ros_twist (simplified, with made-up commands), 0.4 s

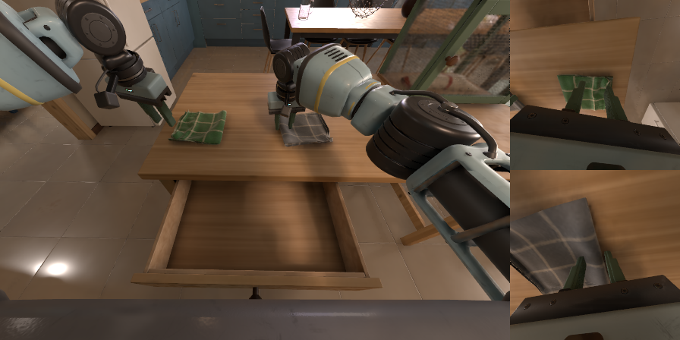R 713 -100 822, 14 -5 -99, -6 100 -6, 36. L 606 244 923, 19 -6 -98, 32 95 1, 36. Base. Head 0 52. Camera 221 0 1196, 62 0 -79, 0 -100 0

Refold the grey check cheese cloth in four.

right_twist: {linear: {x: 0.000, y: 0.000, z: -0.017}, angular: {x: 0.00, y: 0.00, z: 0.00}}
right_gripper: {position: 0.036}
left_twist: {linear: {x: 0.000, y: 0.000, z: 0.000}, angular: {x: 0.00, y: 0.00, z: 0.00}}
left_gripper: {position: 0.036}
cmd_vel: {linear: {x: 0.000, y: 0.000}, angular: {z: 0.000}}
head: {pan: 0.00, tilt: 0.00}
